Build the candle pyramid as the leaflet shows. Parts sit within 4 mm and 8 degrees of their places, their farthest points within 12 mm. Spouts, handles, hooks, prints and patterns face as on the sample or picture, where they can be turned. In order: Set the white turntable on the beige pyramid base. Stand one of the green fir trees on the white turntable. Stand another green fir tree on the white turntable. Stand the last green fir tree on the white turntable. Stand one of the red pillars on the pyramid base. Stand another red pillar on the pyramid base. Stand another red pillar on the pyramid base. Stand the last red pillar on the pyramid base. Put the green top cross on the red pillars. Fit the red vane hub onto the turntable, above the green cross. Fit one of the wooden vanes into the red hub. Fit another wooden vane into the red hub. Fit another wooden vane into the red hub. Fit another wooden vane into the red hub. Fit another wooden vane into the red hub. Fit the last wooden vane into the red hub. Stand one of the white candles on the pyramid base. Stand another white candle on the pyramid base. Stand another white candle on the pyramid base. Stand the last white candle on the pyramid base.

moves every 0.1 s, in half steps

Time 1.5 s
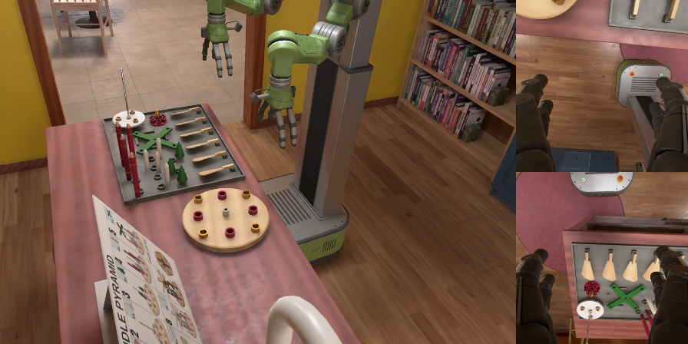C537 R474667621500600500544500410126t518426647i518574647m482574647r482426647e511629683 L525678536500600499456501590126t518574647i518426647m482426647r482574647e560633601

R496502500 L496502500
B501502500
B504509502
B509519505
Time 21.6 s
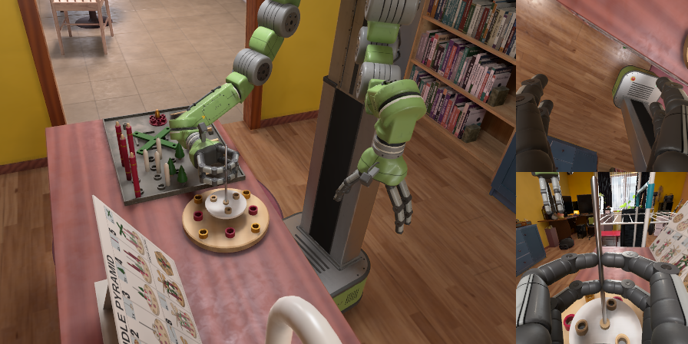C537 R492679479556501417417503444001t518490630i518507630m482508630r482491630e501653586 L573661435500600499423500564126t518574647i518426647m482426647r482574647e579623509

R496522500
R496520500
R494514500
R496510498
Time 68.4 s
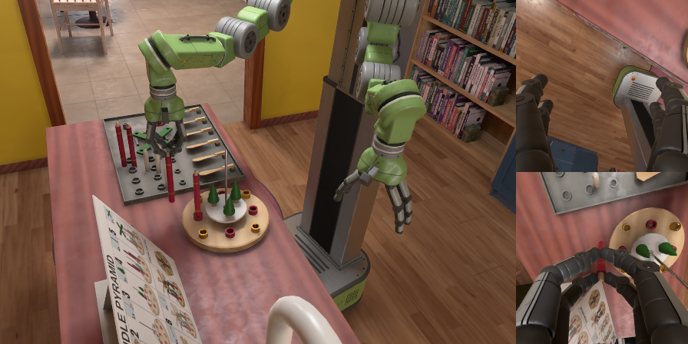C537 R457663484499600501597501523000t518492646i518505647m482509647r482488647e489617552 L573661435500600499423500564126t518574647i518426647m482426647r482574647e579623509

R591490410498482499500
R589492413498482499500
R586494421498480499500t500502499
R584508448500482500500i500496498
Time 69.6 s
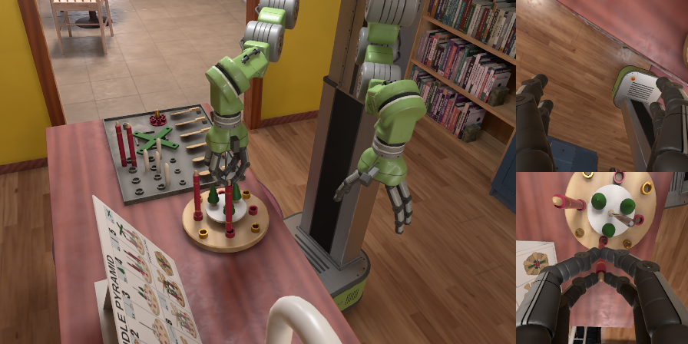C537 R492668466499600501590500544000t518492646i518505646m482509647r482488647e507614541 L573661435500600499423500564126t518574647i518426647m482426647r482574647e579623509

hold
hold
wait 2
R497500503
hold
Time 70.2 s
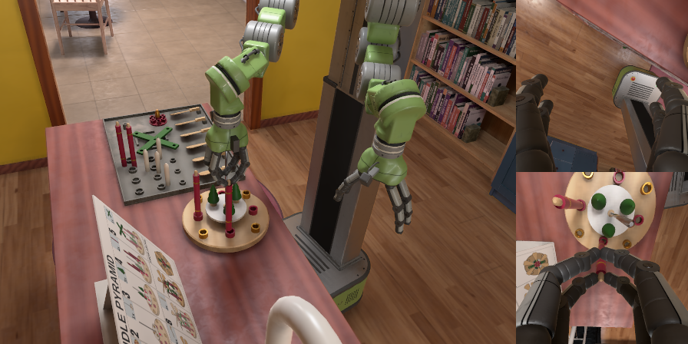C537 R492667466500600501590500544000t518492646i518505646m482509647r482488647e507614541 L573661435500600499423500564126t518574647i518426647m482426647r482574647e579623509

hold
R497504501
hold
R499504502
R502510505
R504512506
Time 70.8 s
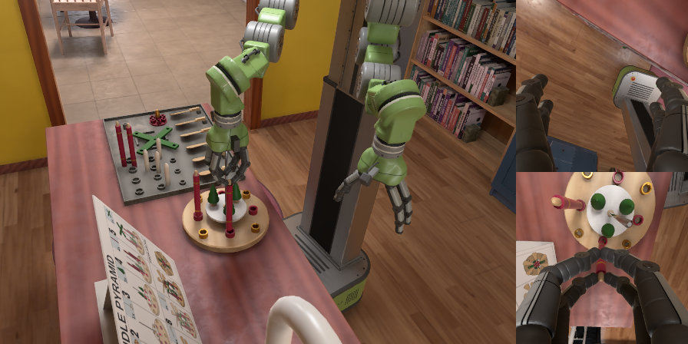C537 R493668466500600501590500544000t518492646i518505646m482509647r482488647e508614542 L573661435500600499423500564126t518574647i518426647m482426647r482574647e579623509

hold
hold
hold
Ri500497498
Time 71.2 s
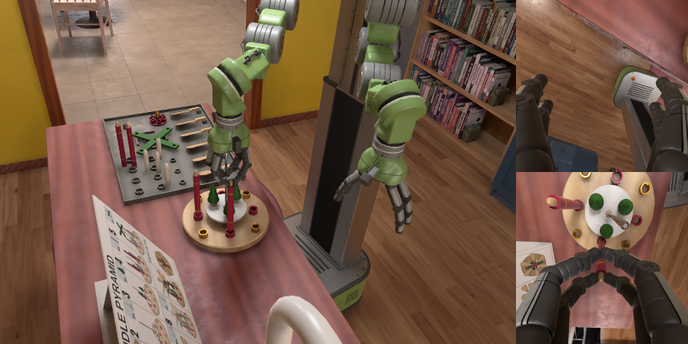C537 R493669467500600501590500544000t518492646i518505646m482509647r482488647e508615542 L573661435500600499423500564126t518574647i518426647m482426647r482574647e579623509

R497504503
R496504505
R496506505t500502499
R497512503
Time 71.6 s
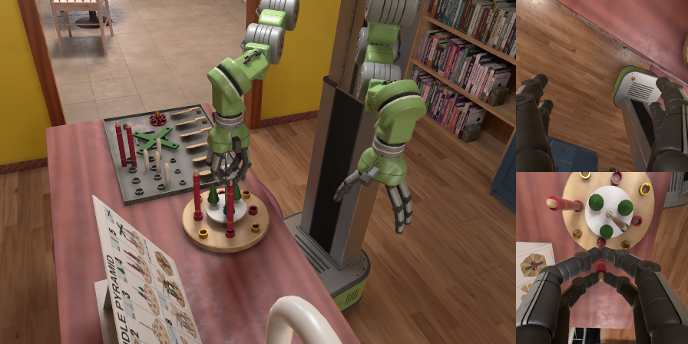C537 R493669467500600501590500544000t518492646i518505646m482509647r482488647e508616543 L573661435500600499423500564126t518574647i518426647m482426647r482574647e579623509

R497518503
R497520501
R496522500
R497530501504500502500
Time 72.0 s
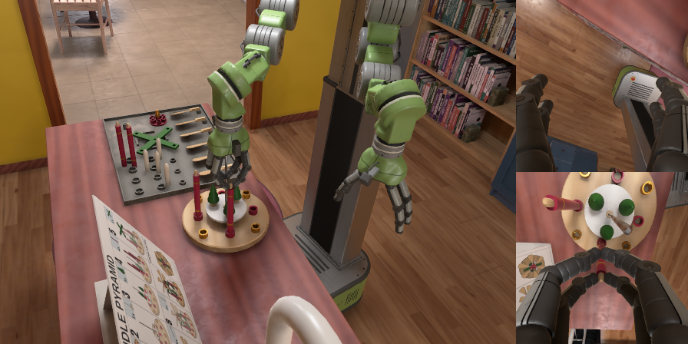C537 R493671467500600500590500544000t518492646i518505646m482509646r482488647e508617543 L573661435500600499423500564126t518574647i518426647m482426647r482574647e579623509

R497538503508500501500
R498540506508500501500
R495538507508500501500
hold
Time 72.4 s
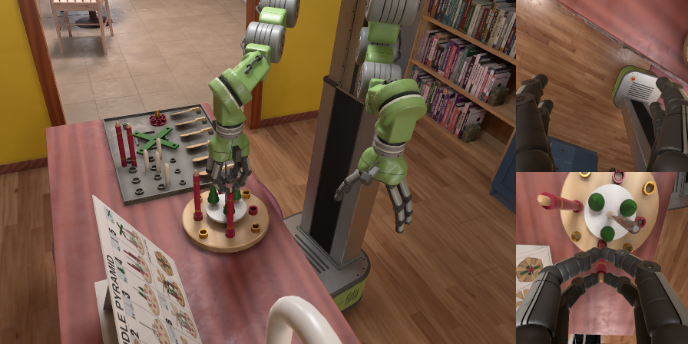C537 R493674466498600503590500544000t518492646i518505646m482509646r482488646e508614541 L573661435500600499423500564126t518574647i518426647m482426647r482574647e579623509

R496526509504500500500
R497516507501500498500
R497506507496500498500
R498504506
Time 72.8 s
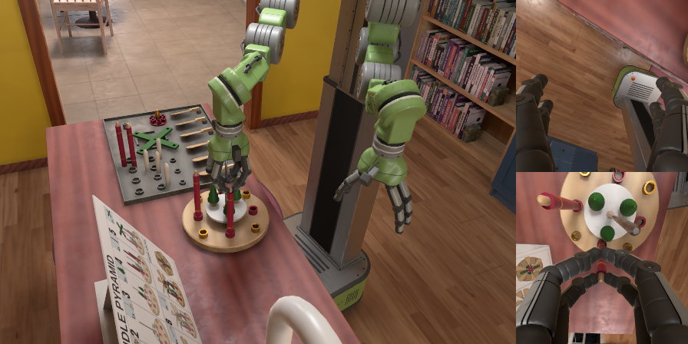C537 R493674467499600501589500545000t518492646i518505646m482509646r482488646e508616542 L573662435500600499423500564126t518574647i518426647m482426647r482574647e579623509

hold
R498504504
hold
hold
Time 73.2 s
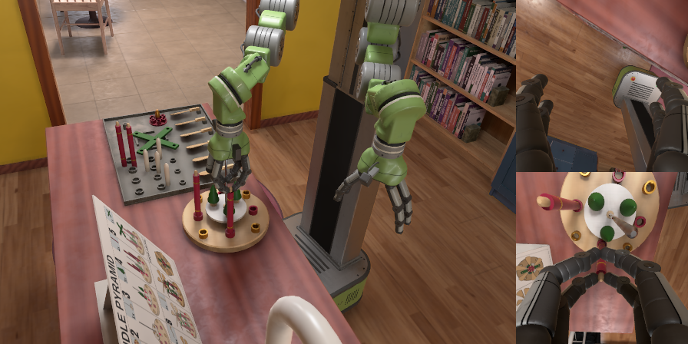C537 R493674467499600500590501545000t518492646i518505646m482509646r482488647e508617543 L573661435500600499423500564126t518574647i518426647m482426647r482574647e579623509

hold
Rm500495498r500505498
Rt500497500i500503500m500500499r500501499
Rt500490501i500512501m500508500r500495500
Rt500487500i500516500m500512500r500492500
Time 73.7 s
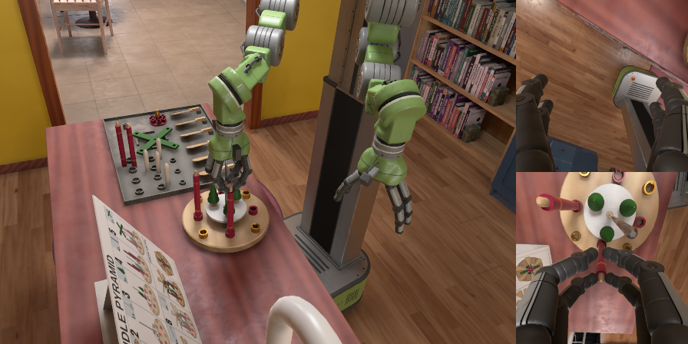C537 R493674467499600501590501545009t518486647i518511646m482513646r482486646e508617543 L573661435500600499423500564126t518574647i518426647m482426647r482574647e579623509

Rt500490500r500491500
Rt500496500i500507500r500495500
hold
hold
R496498500
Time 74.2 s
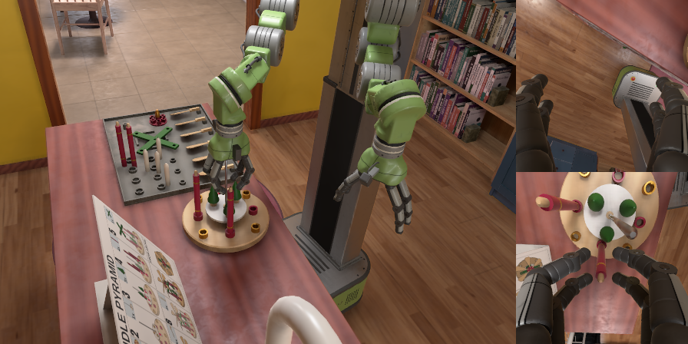C537 R493674467499600501590501545025t518479647i518521646m482521646r482479646e508617543 L573661435500600499423500564126t518574647i518426647m482426647r482574647e579623509

R491484501
R485472500500502500500
R472474499498506499500
R455484503500514500500
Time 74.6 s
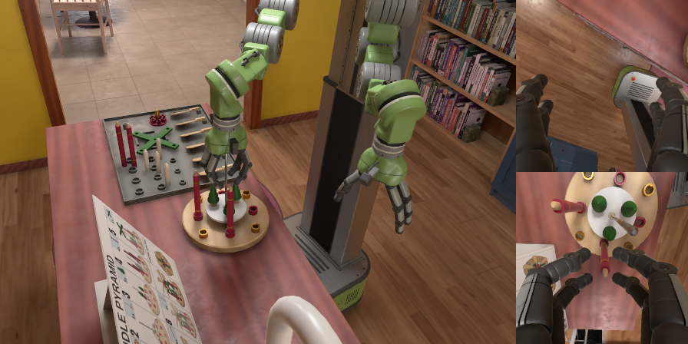C537 R492670467499600501590501544025t518479647i518521646m482521646r482479646e507615542 L573661435500600499423500564126t518574647i518426647m482426647r482574647e579623509

R431492504500528500500
R415498513500540500500
R410502535498550499500
R415502560498556499500
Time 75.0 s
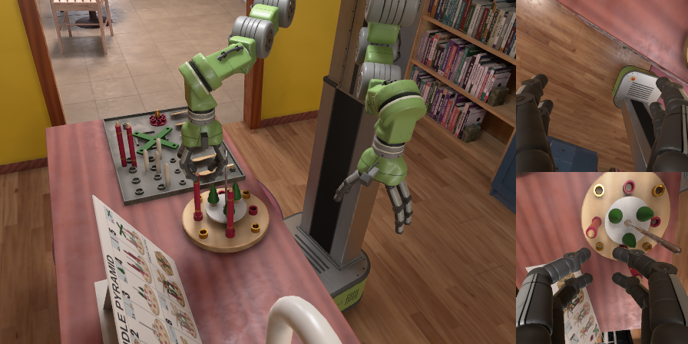C537 R476668470499600500598501518025t518479647i518521646m482521646r482479646e499612544 L573661435500600499423500564126t518574647i518426647m482426647r482574647e579623509

R417502583500562500500
R417502594500564500500
R417502598500566500500
R415504597501566498500
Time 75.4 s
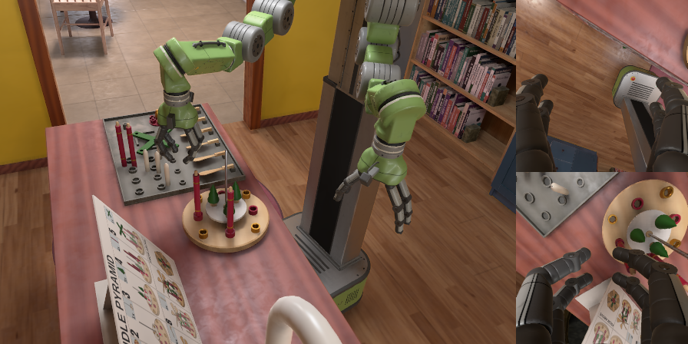C537 R462667487499600500598501479025t518479647i518521646m482521646r482479646e493621557 L573661435500600499423500564126t518574647i518426647m482426647r482574647e579623509

R414504595501566498500
R414506595503566499500
R416504595503566499500e483532543 Le507500492
R416504595500566500500
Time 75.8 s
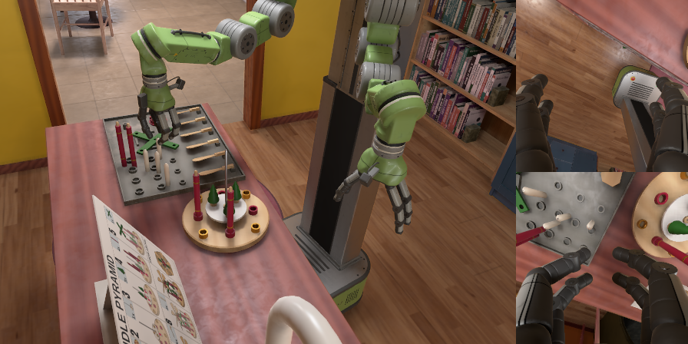C537 R443667510500600500573500432025t518479647i518521646m482521646r482479646e487625568 L573661435500600499423500564126t518574647i518426647m482426647r482574647e579623509

R417504592500564500500
R422504587501560498500
R430504577503552499500
R439504566502544501500
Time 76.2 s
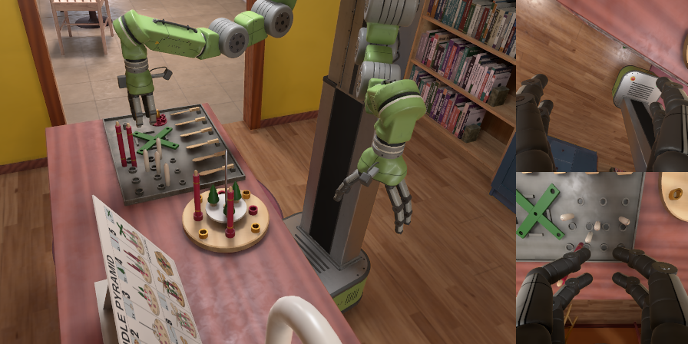C537 R429667528500600499538499408025t518479647i518521646m482521646r482479646e482626577 L573661435500600499423500564126t518574647i518426647m482426647r482574647e579623509

R448504552502532501500
R458506539500522500500
R469506528500512500500
R477506519500506500500
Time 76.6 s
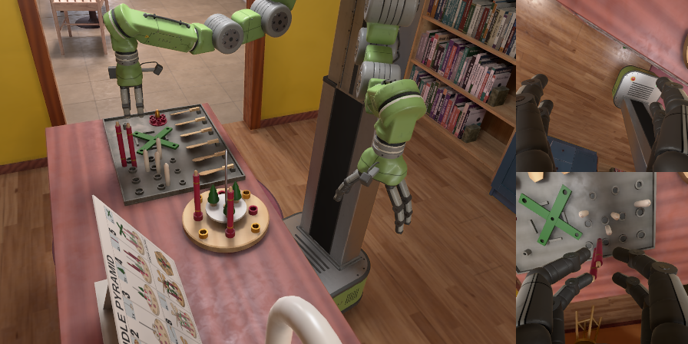C537 R421667538500600500521500402025t518479647i518521646m482521646r482479646e478625582 L573661435500600499423500564126t518574647i518426647m482426647r482574647e579623509

hold
R493504501
hold
hold
hold
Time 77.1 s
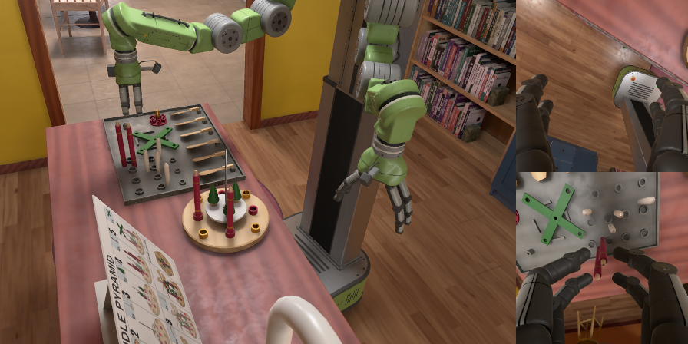C537 R420667539500600500520500402025t518479647i518521646m482521646r482479646e478625582 L573661435500600499423500564126t518574647i518426647m482426647r482574647e579623509

hold
R493508497
R491508496
hold
R494506498
hold
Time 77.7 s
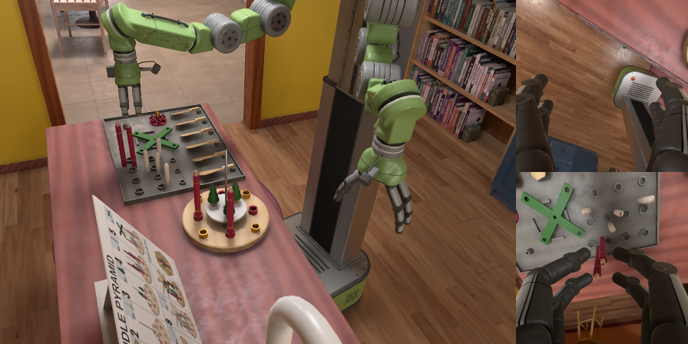C537 R420667539500600500520500402025t518479647i518521646m482521646r482479646e477625582 L573661435500600499423500564126t518574647i518426647m482426647r482574647e579623509

hold
R494518498
R495534496
R495548496
R494550498500502500500
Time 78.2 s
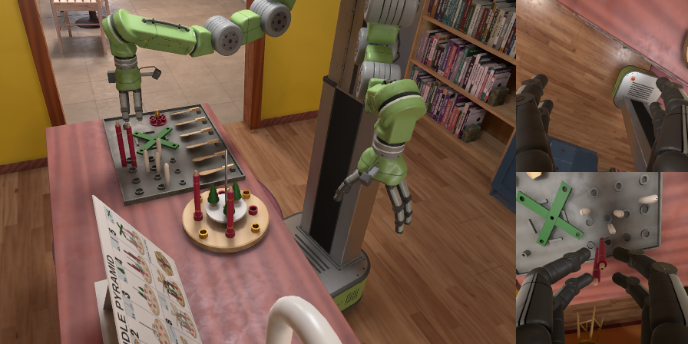C537 R420672539500600500520500402025t518479647i518521646m482521646r482479646e478628582 L573661435500600499423500564126t518574647i518426647m482426647r482574647e579623509

R494544498
R494534498
R494522500
hold
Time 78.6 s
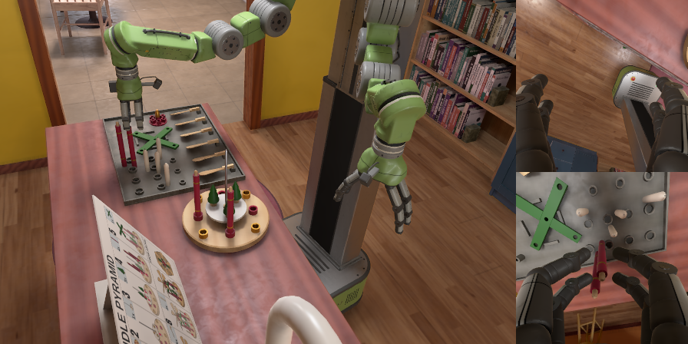C537 R420678538500600500519500402025t518479647i518521646m482521646r482479646e479631582 L573661435500600499423500564126t518574647i518426647m482426647r482574647e579623509

hold
Rt500501500
Rt500505500i500496500m500496500r500504500
hold
Rt500505500i500496500m500496500r500504500
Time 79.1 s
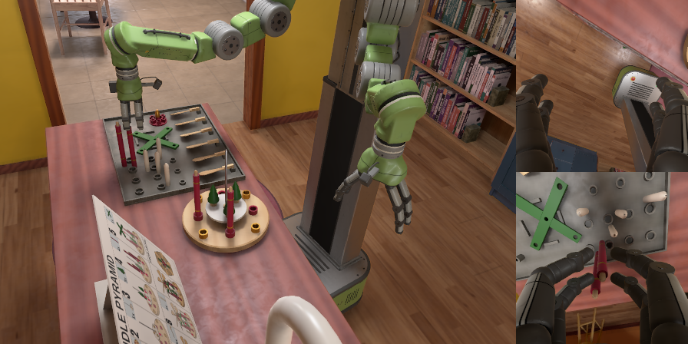C537 R420678539500600500519500402019t518483647i518518646m482519646r482482646e479631582 L573661435500600499423500564126t518574647i518426647m482426647r482574647e579623509

Rt500505500i500496500m500496500r500504500
Rt500505500i500496500m500496500r500504500
Rt500505500i500496500m500496500r500504500
Rt500505500i500495500m500496500r500504500
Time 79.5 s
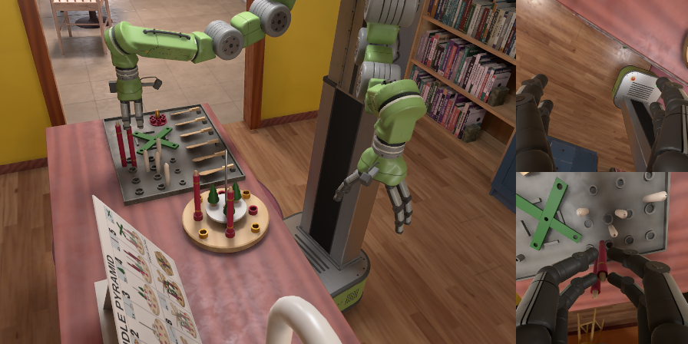C537 R420678539500600500519500402008t518490647i518513646m482514646r482487646e479631582 L573661435500600499423500564126t518574647i518426647m482426647r482574647e579623509

Rt500505500i500495500m500496500r500504500
Rt500505500i500495500m500495500r500504500
Rt500504500i500495500m500495500r500505500
Ri500495500m500501500r500499500
Ri500498499m500497499r500502499
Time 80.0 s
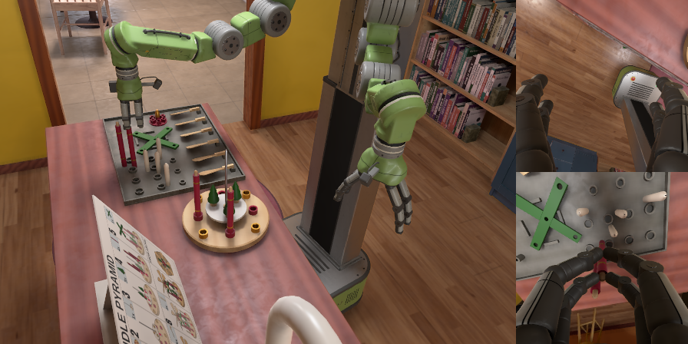C537 R420678539500600500519500402000t518495647i518509647m482511647r482489647e479631582 L573661435500600499423500564126t518574647i518426647m482426647r482574647e579623509

R494494498t500504498i500494497m500492497r500507497
R494474498i500495498m500493498r500507498e513496495 Le507500492
R507454503500498500500i500496498m500494498
R526448511500494500500r500506498
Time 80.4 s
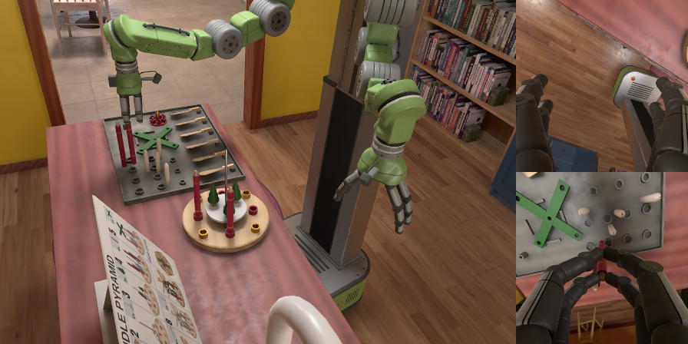C537 R420672539499600500520500402000t518495647i518508647m482510647r482489647e479630582 L573661435500600499423500564126t518574647i518426647m482426647r482574647e579623509

R557458514500488500500
R585476513500484500500
R608492501503478499500
R617498483503474497500
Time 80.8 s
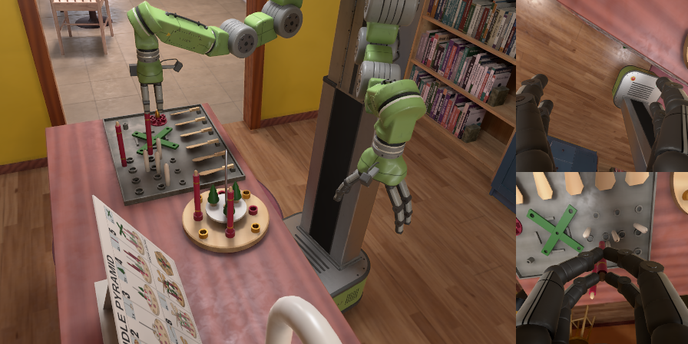C537 R437666540498600499530500405000t518496647i518508646m482510647r482489647e491630587 L573661435500600499423500564126t518574647i518426647m482426647r482574647e579623509

R616502465502472496500
R614506453502474496500
R612508446501474498500
R611508444501474498500t500502498
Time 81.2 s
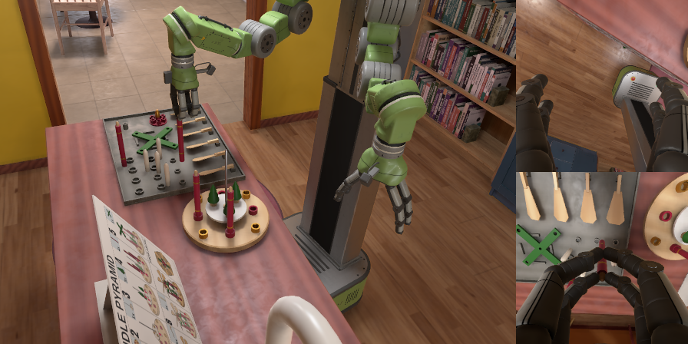C537 R461665531498600500548501412000t518496647i518508646m482510647r482489647e504631588 L573661435500600499423500564126t518574647i518426647m482426647r482574647e579623509

R610506441499474497500
R611506439499474497500
R607506438501474498500t500503499
R605506433501474498500
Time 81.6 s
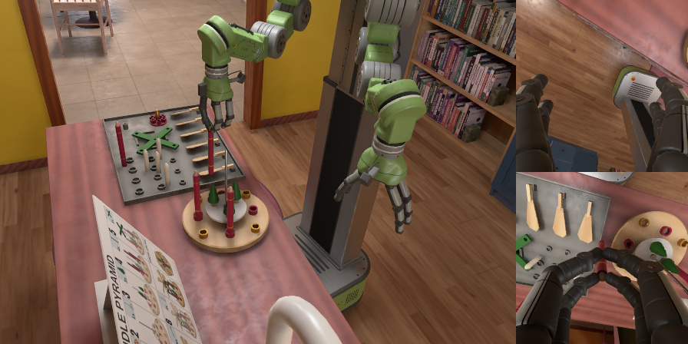C537 R484666518498600500563501422000t518495646i518508646m482510647r482489647e512630585 L573661435500600499423500564126t518574647i518426647m482426647r482574647e579623509

R598506428499474497500
R593508425499476497500
R576506425499478497500
R560506427499480497500
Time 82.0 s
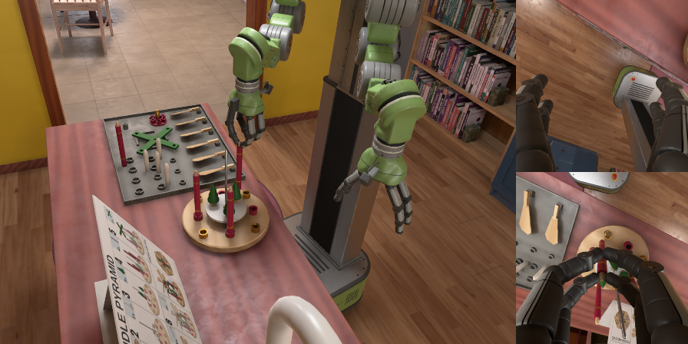C537 R504666503499600501576501434000t518495646i518508646m482510647r482489647e517628575 L573661435500600499423500564126t518574647i518426647m482426647r482574647e579623509

R542506433499482497500
R530506443498486499500
R517506457498490499500t500502499
R510506470498492499500
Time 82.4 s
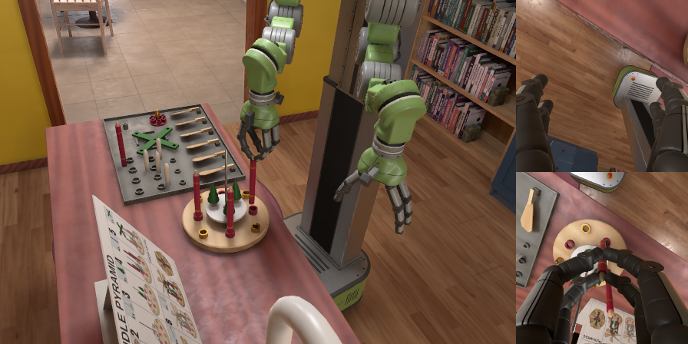C537 R511667490499600501582501443000t518495646i518508646m482510647r482489647e519625565 L573662435500600499423500564126t518574647i518426647m482426647r482574647e579623509

R502504484
R499502493
hold
hold
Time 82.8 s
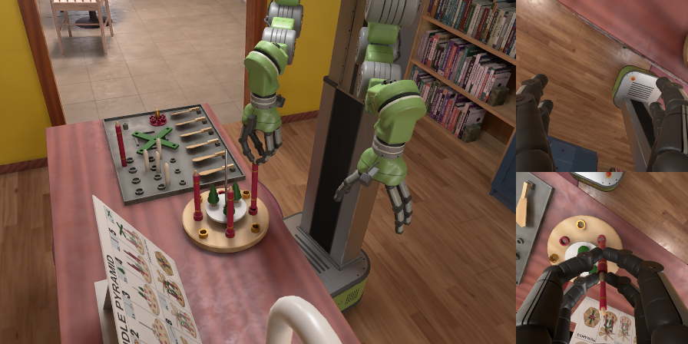C537 R512667488499600500583501444000t518495646i518508646m482510647r482489647e519625563 L573662435500600499423500564126t518574647i518426647m482426647r482574647e579623509

hold
hold
hold
R497502503
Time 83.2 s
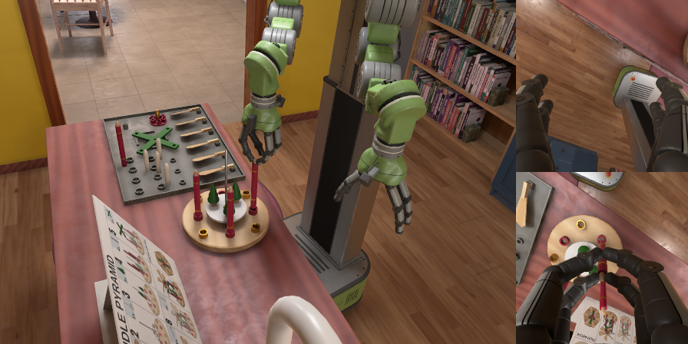C537 R512667488499600500583501444000t518495646i518508646m482510647r482489647e519625563 L573661435500600499423500564126t518574647i518426647m482426647r482574647e579623509

hold
hold
Ri500497499
hold
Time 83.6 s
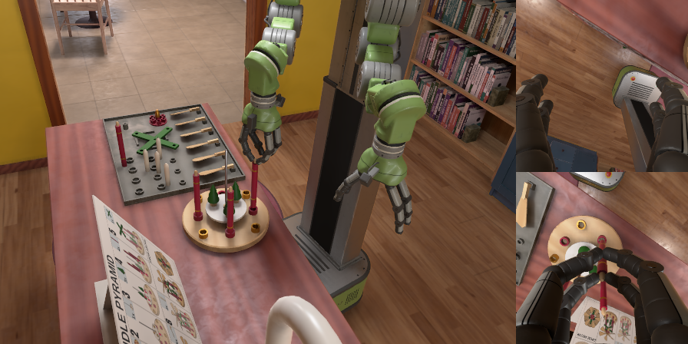C537 R512667488499600500583500444000t518495646i518508646m482510647r482489647e519625563 L573661435500600499423500564126t518574647i518426647m482426647r482574647e579623509

hold
R497510503
R498514506
R498512506
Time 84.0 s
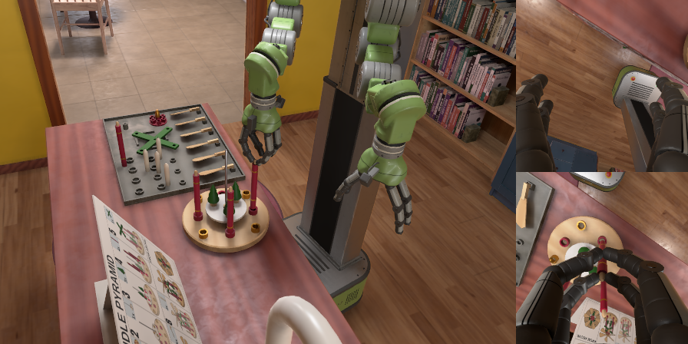C537 R512669489499600500583501444000t518495646i518508646m482510647r482489647e519626564 L573661435500600499423500564126t518574647i518426647m482426647r482574647e579623509

hold
hold
R496504498
R494506498
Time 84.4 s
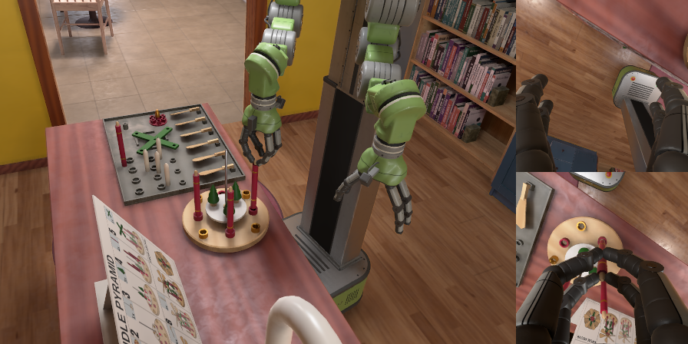C537 R512669489499600500583501444000t518495646i518508646m482510647r482489647e519626564 L573661435500600499423500564126t518574647i518426647m482426647r482574647e579623509

R494512498
R496516500
R497520501
R497524503t500503499
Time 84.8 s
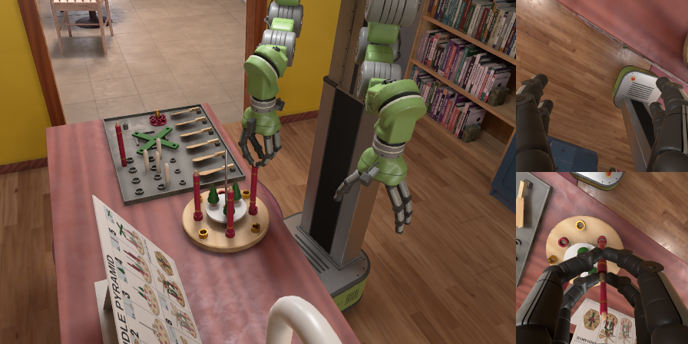C537 R512670488499600499583500444000t518495646i518508646m482510647r482489647e519627564 L573661435500600499423500564126t518574647i518426647m482426647r482574647e579623509

R498534506503500499500
R498546506505500498500
R497552507510500497500
R494558509512500496500i500496498
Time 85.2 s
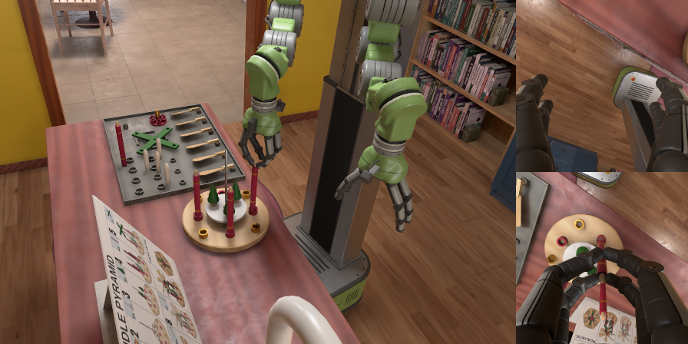C537 R512671488498600498583500444000t518495646i518508646m482510645r482489645e519628564 L573661436500600499423500564126t518574647i518426647m482426647r482574647e579623509

R494558509
R494556509
R496544509506500496500
R498532510503500497500
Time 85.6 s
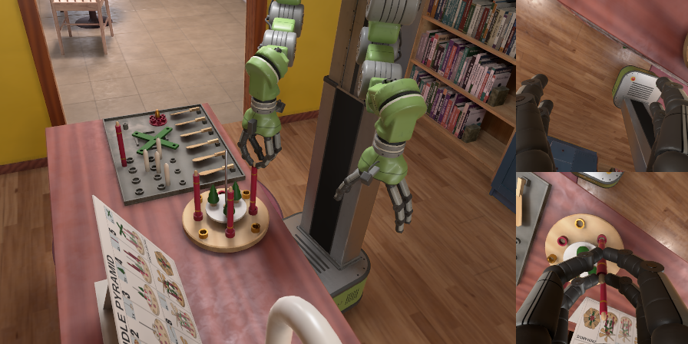C537 R512671488498600498583501444000t518495646i518508646m482510645r482488644e519628564 L573661436500600499423500564126t518574647i518426647m482426647r482574647e579623509

R499530508503500497500i500497499
R498528506505500498500
hold
hold
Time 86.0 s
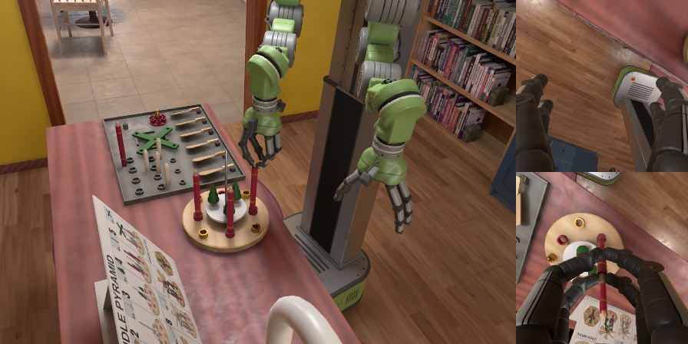C537 R512671488497600497583500444000t518495646i518508646m482510645r482489645e519629565 L573661435500600499423500564126t518574647i518426647m482426647r482574647e579623509

hold
hold
R495506502503500499500
R496486500500500500500
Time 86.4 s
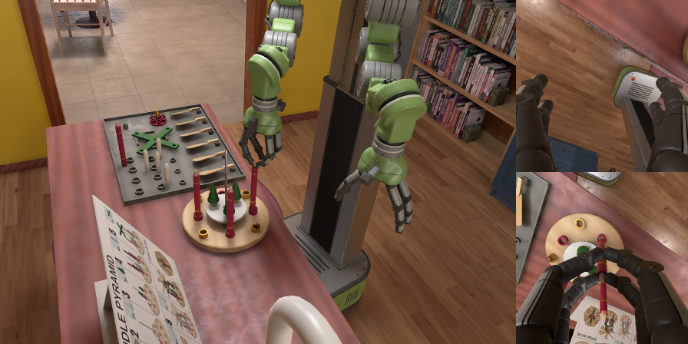C537 R512670488497600497583501444000t518495646i518508646m482510646r482489646e519628565 L573661435500600499423500564126t518574647i518426647m482426647r482574647e579623509

R494478498t500502499
R496480498
R497490501
hold
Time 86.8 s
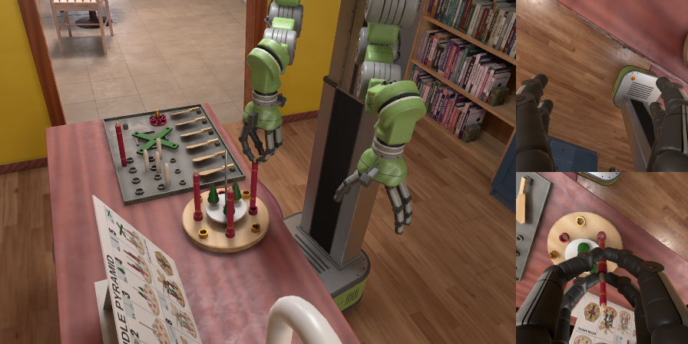C537 R512666488497600497583501444000t518495646i518508646m482510647r482489647e519626565 L573662435500600500423500564126t518574647i518426647m482426647r482574647e579623509

hold
hold
hold
R496508505
